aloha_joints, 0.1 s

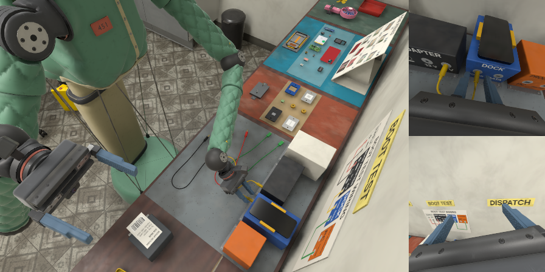R joints 12 42 27 140 -131 68 8, 624 -470 670, 99 15 -8, 16 -98 11, 110. L joints 42 18 -78 94 -5 -70 -103, 773 -104 63, 77 -7 -64, -9 -100 0, 32. Torso joints 891. Base. Camera 827 -511 1058, -30 47 -83, 85 52 -1
[0.725, 0.317, -1.361, 1.634, -0.082, -1.226, -1.805, 0.29, 0.201, 0.737, 0.480, 2.447, -2.291, 1.183, 0.143, 1.00, 0.891, 0.000, 0.000, 0.000]

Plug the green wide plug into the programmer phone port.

[0.716, 0.367, -1.362, 1.726, -0.126, -1.262, -1.789, 0.29, 0.202, 0.738, 0.479, 2.448, -2.291, 1.184, 0.144, 1.00, 0.891, 0.000, 0.000, 0.000]
